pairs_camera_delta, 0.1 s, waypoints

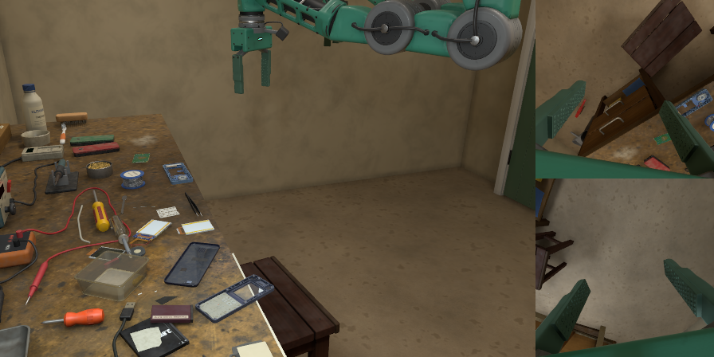R 220 -471 1592, 0 93 37, 37 -34 86, 104. L -38 -238 1179, 1 93 37, -56 31 -76, 104. Base. Camera 1160, 0 -93 -37

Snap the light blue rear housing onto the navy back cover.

R: position x=+0 y=+0 z=+0 | L: position x=-38 y=+40 z=-22 rotation rx=+0.0 ry=+7.2 rz=+3.4 grip=-29 | base forward=+0 left=+0 turn_left=+0.0
